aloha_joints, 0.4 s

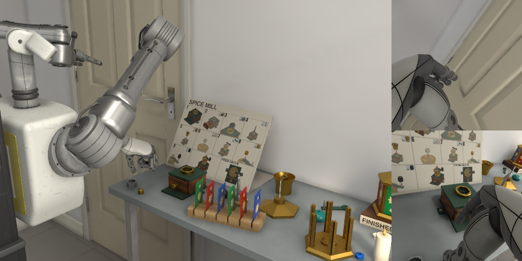R joints 127 21 -112 128 -106 75 5, 442 -14 92, 27 24 -93, 70 -71 2, 31, tips 13 17 134, 16 83 136, 6 47 80, -11 44 71. L joints -17 127 39 123 -127 79 -9, 576 421 405, 94 -4 -33, -5 -100 -2, 104, tips 9 10 133, 25 -112 135, 7 -113 135, -11 -113 131. Torso joints 634. Base. Camera -516 -1054 690, 73 61 -31, 64 -77 0
[-0.303, 2.208, 0.683, 2.153, -2.222, 1.379, -0.160, 1.00, 0.009, 0.010, 0.133, 0.025, -0.112, 0.135, 0.007, -0.113, 0.135, -0.011, -0.113, 0.131, 2.217, 0.364, -1.948, 2.225, -1.845, 1.312, 0.086, 0.30, 0.013, 0.017, 0.134, 0.016, 0.083, 0.136, 0.006, 0.047, 0.080, -0.011, 0.044, 0.071, 0.634, 0.000, 0.000, 0.000]

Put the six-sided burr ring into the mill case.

[-0.305, 2.209, 0.683, 2.153, -2.223, 1.378, -0.158, 1.00, 0.009, 0.010, 0.133, 0.025, -0.112, 0.135, 0.007, -0.113, 0.135, -0.011, -0.113, 0.131, 2.222, 0.370, -1.942, 2.254, -2.000, 1.191, -0.093, 0.29, 0.013, 0.018, 0.134, 0.016, 0.082, 0.136, 0.007, 0.047, 0.080, -0.011, 0.043, 0.072, 0.634, 0.000, 0.000, 0.000]
